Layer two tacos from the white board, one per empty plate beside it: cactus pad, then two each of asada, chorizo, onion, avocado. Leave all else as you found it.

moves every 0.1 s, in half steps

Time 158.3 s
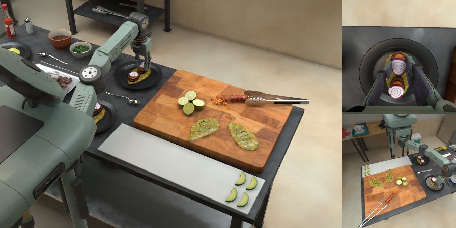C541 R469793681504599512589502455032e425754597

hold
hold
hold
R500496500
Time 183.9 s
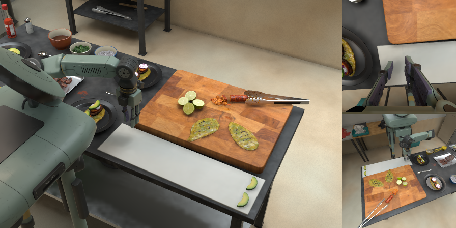C541 R465781568500600500584501445028e378736585

R586502423e615500537
R588502424e624504529
R588500424500498497500e625500517
R586502423e629508510
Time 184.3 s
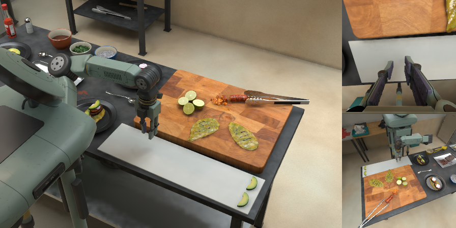C541 R483782552500600500584501446028e404737592

R587500422498498499500e629504497
R586502423e631514491
R588502424500498500500e626506479
R588502424e618500467
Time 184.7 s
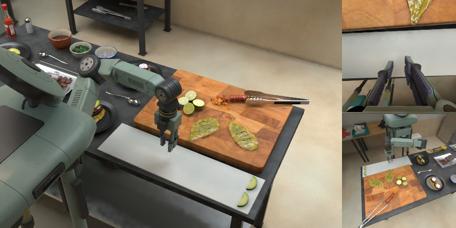C541 R502782535499600500585501447028e432738589

R585500425500498497500e614512462
R585500425500498497500e609514455
R589502423e602504444
R588502424500498497500e592494435
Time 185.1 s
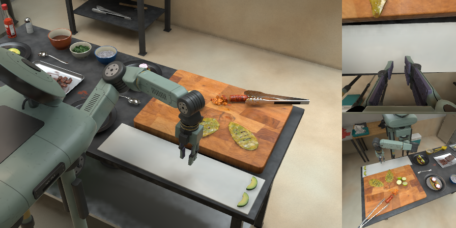C541 R520782519499600500586501449028e455739579

R588502424500498497500e585496430
R586502426
R588502424
R586500426500498497500
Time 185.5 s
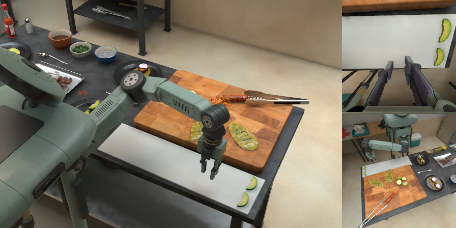C541 R535782505499600500586501449028e473738563

R588500427
R585502428500498497500
R584502429
R571502442
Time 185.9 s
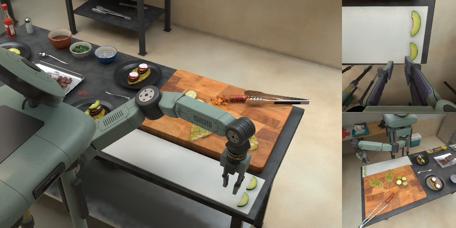C541 R555783487499600500587501451028e487740542

R554502456
R531502478
hold
hold
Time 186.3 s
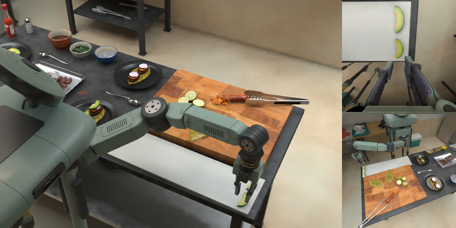C541 R562783481500600500587500451028e491742532

hold
hold
hold
R506510508500498500503
R511524514
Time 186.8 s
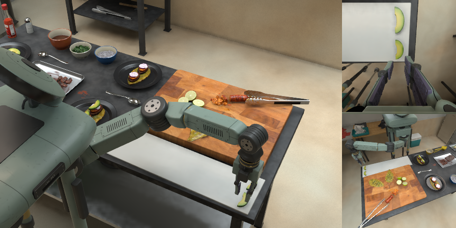C541 R563783482500600500587500451029e491742532

R516540521
R516546521500498500500
R513548516
R508544509500498500500
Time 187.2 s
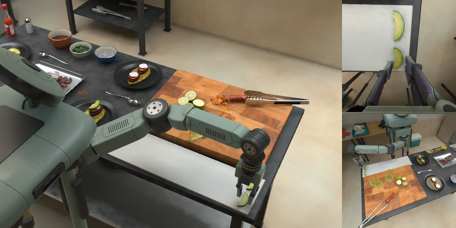C541 R566792486500600500588500452031e492747535

R503536503
R502526501
R500514500
hold
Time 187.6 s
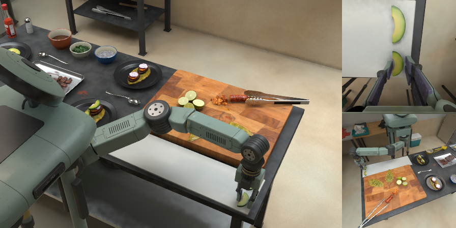C541 R566798486500600500588500453031e492749536

hold
hold
hold
R500502500500500500490
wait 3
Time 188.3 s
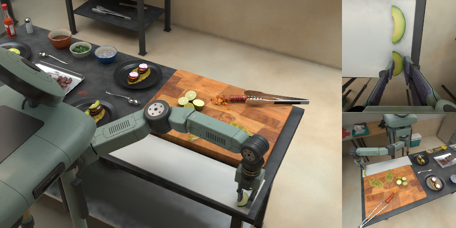C541 R566798486500600500588500453022e492749536

R500502500500500500497
hold
hold
hold
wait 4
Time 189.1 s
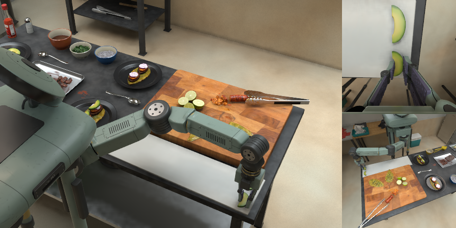C541 R566798486500600500588500453019e492749536

R500488500
R500472500
R499446502
R498428506
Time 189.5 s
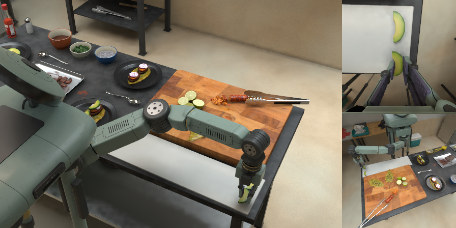C541 R566793486500600500588500453019e492747535

R489414522
R480414540
R468432564
R460454581
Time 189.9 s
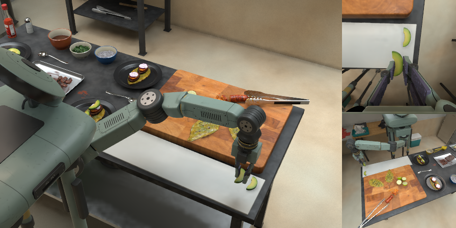C541 R562776494500600500588500453019e487739538

R455476593
R453488598
R451498597e447500586
R450500599
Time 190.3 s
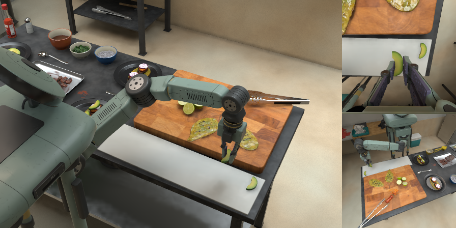C541 R551772517501600500588499453019e476736556

R450502599499498502500
R451500597
R452502600
R451500597
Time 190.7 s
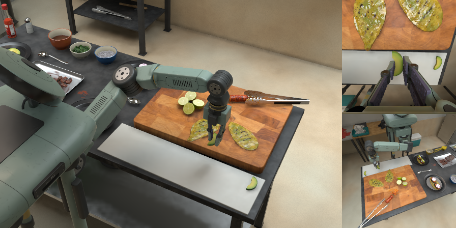C541 R541773537501600500589499454019e463736572

R453500596
R451500597
R453502596
R451500597
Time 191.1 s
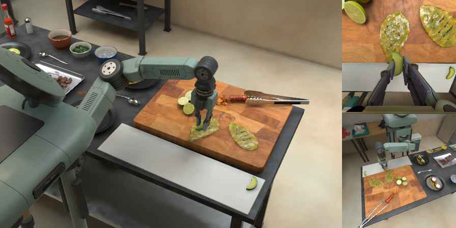C541 R531773557501600499589499453019e449737582

R450500599502498501500
R450500599e443514531
R451500597
R453500598
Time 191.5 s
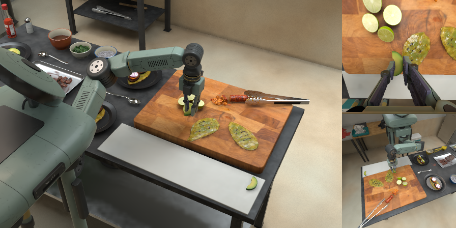C541 R522772576500600500589500454019e437740589

R453500596
R453500596
R452500600
R451500597
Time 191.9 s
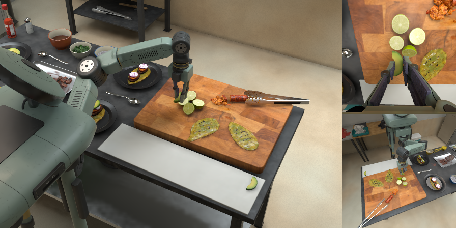C541 R510772598500600500589500454019e427742592

R451500597
R450500599
R451500597
R453502598
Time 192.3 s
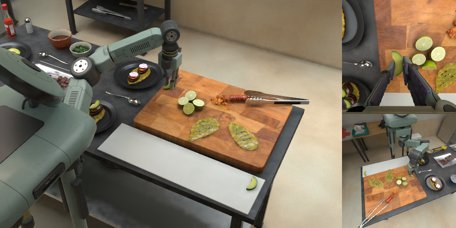C541 R500772619500600499589500454019e420743594

R453504598
R451506597502498501500
R451508594
R454510594
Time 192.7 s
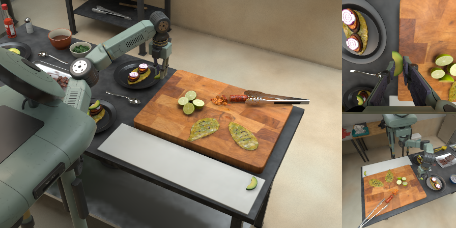C541 R490774639500600499589500455019e418745595

R456514591
R460518584
R466516570
R477512551
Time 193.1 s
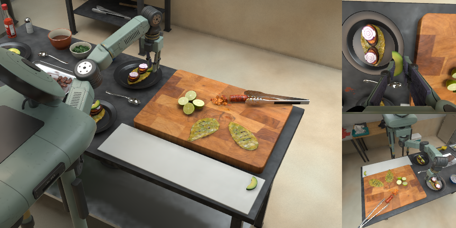C541 R481777656500600499589500455019e422746595

R488506527
R498502509
R502500501
hold
R499500502
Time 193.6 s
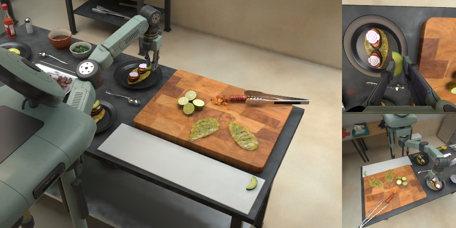C541 R481778658500600500589500455019e424747595

R486504504
R471508507501504498500
R453514513501506498500
R440518516500508500500
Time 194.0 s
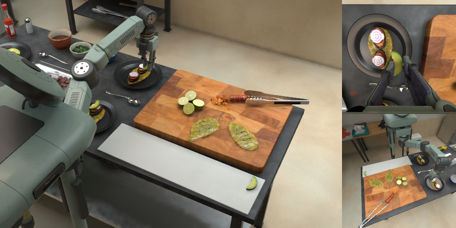C541 R475779660500600501588500453019e417748596

R434524518497508500500
R431530518498508499500
R443538516500508500500
R461540510500508500500
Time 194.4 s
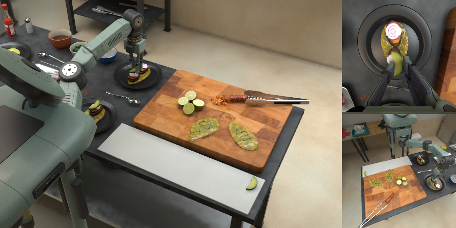C541 R463784663500600500586500448019e405751597

R481538505
R493530502
R500516500
hold
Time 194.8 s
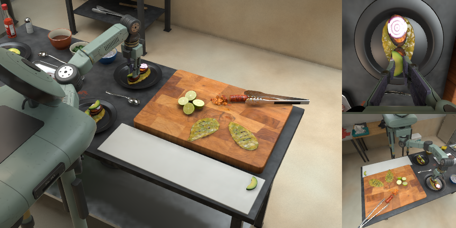C541 R459792664500600500584500446019e402754598

hold
R500500500500500500509
hold
hold
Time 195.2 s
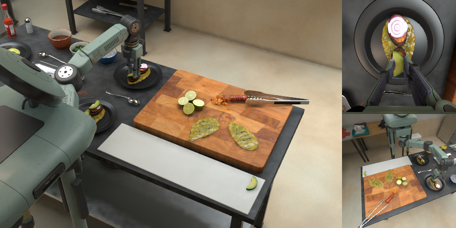C541 R459792664500600500584500446027e402754598

hold
R500496500
R500480500
R501458498
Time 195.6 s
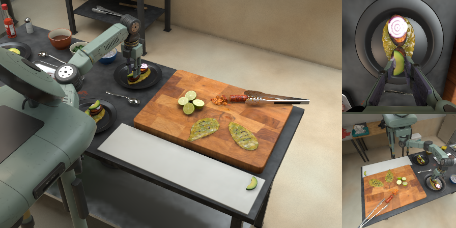C541 R459790664500600500584500446028e402753598

R510434485
R521420468500498500500
R541432443
R554454425e502482494
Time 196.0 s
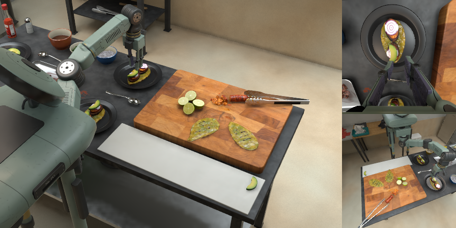C541 R464776657501600500585500447028e405746596

R561476413e497494497
R563490407499498502500
R563498407
R566500407498498499500
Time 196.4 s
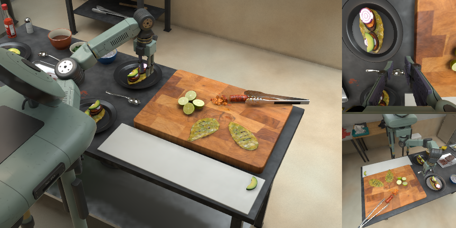C541 R477772638499600501585501447028e405745595

R567500405498498499500
R567502405
R567502405
R566500407498498499500
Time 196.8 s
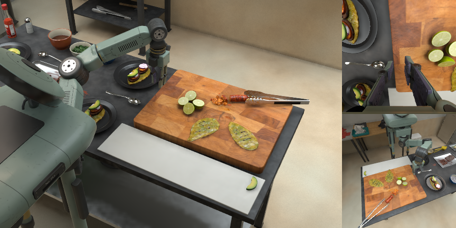C541 R491773619500600501586501448028e409743595

R566500407
R566500404498498499500
R563500407
R566500407497498500500e559494491
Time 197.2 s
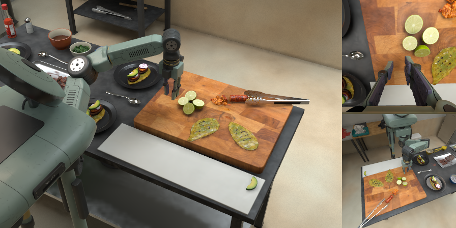C541 R504772599500600501586500449028e419740593

R565500408e564494488
R565500408e565492484
R564500405500498500500e565490478
R565500408
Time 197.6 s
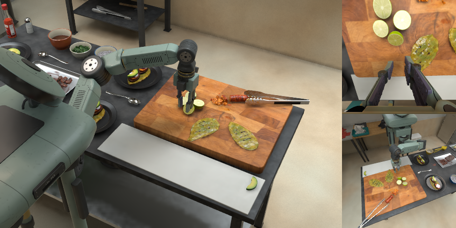C541 R518772579499600500587501451028e433739590

R567500405
R565500408500498497500
R564500405
R563500407498498499500
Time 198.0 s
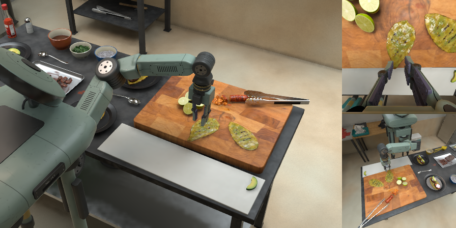C541 R532772560500600500588500452028e448736582

R566500404
R566500407500498500500
R565500408
R565502408
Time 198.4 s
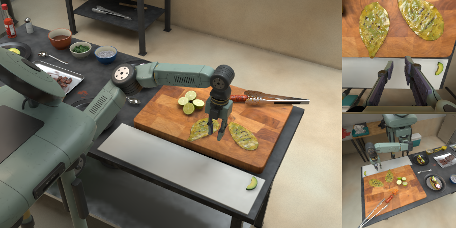C541 R545772540499600500588501453028e464735570

R566506407500498497500
R565510408
R562516409
R563522407
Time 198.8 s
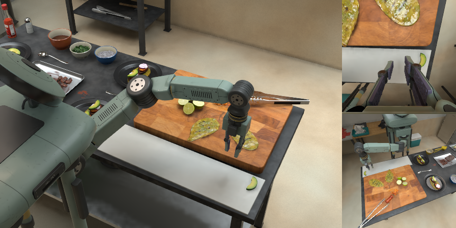C541 R559774520500600500589500454028e479737554

R562530411501498498500
R557536420
R550536432
R536528452
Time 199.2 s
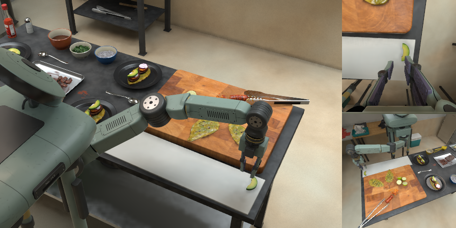C541 R571781503499600500589501455028e490742535

R520516475
hold
hold
hold
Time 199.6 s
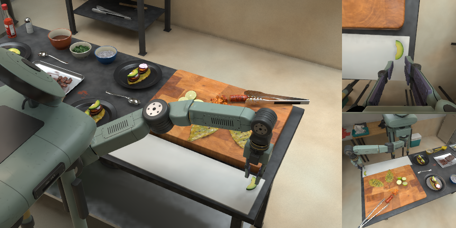C541 R573783500500600501589500455028e492744531

hold
R505510507500500500503
R510524513500502500500
R515540520
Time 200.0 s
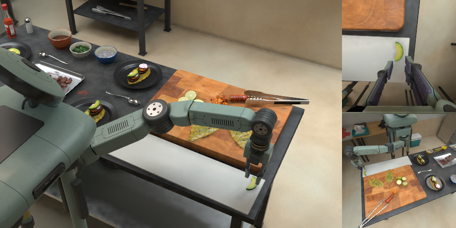C541 R574785501500600500589500454031e492745532

R515546520500504500500
R511548514
R506546508500504500500
R502536504
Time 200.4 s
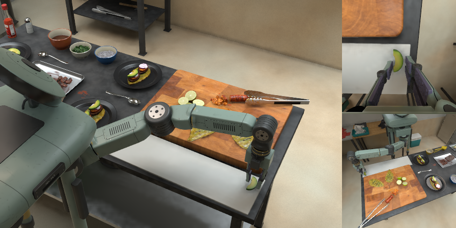C541 R577795504500600501588500452031e493750534

R500526503
R500514500
hold
hold
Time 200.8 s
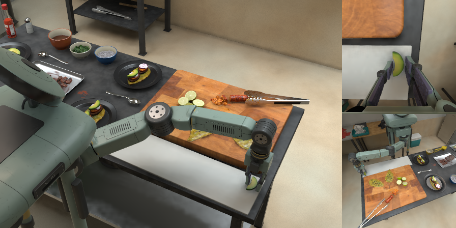C541 R577798505500600500588500452031e493751536

R500502500500500500489
hold
hold
hold
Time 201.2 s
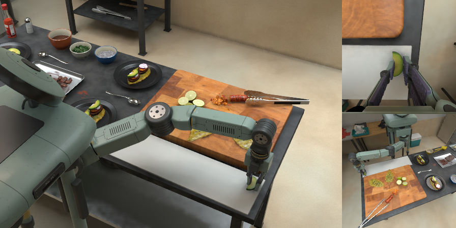C541 R577798505500600500588500452021e493751536

hold
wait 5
R500490500
R500474500
R500450500
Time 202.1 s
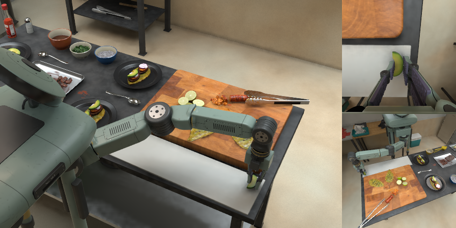C541 R577795505500600500588500452020e493750535

R496432505
R489418520
R479416535
R467430556499498502500
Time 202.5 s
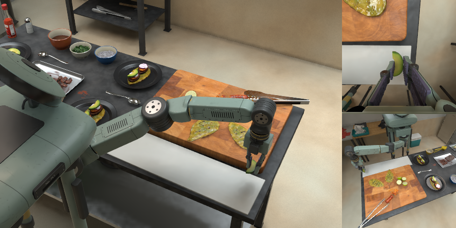C541 R574778510500600500588500452020e491743533

R458450574
R452472587
R448488592500500500500
R446498591
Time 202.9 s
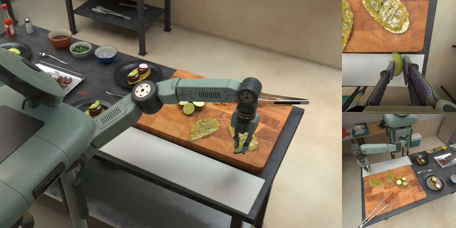C541 R563773528501600500588500452020e482738549

R445500592
R447500593
R449500590
R448500592499498502500
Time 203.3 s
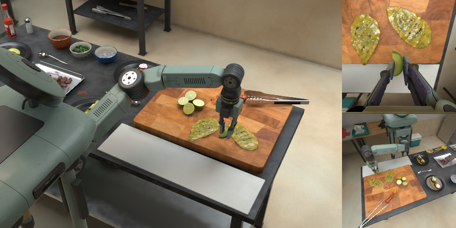C541 R554773545501600500588499452020e469736566

R446500591e443506557
R447500591
R448500592
R449500590
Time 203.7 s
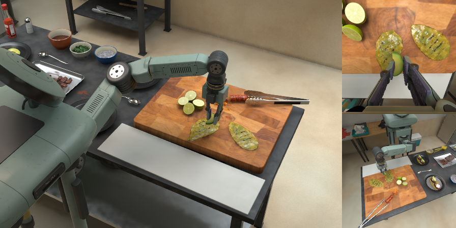C541 R541773566501600499588499453020e457737577

R448500592
R448500589502498501500
R446500591
R448502589
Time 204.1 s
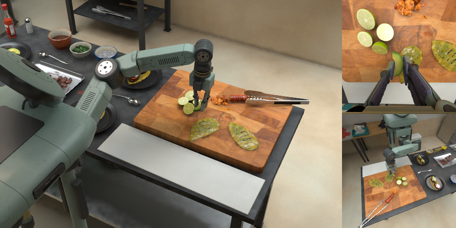C541 R530772585500600500589500454020e445738584

R447502593
R449500590
R448500592
R448500589
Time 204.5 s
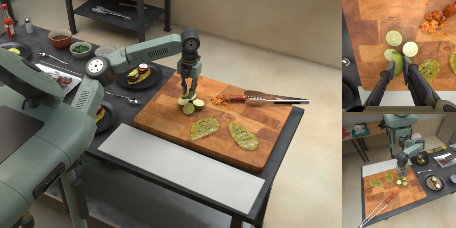C541 R519773605500600500589500454020e435739589

R448500589
R448500592500498500500
R448500592
R448502589
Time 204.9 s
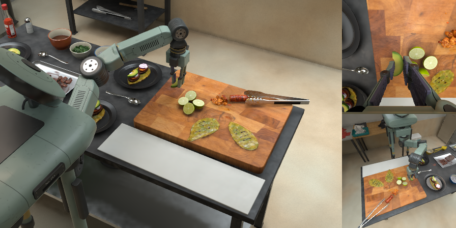C541 R508773624500600499589499454020e429741591

R446502591
R448502592
R449504590
R449510590
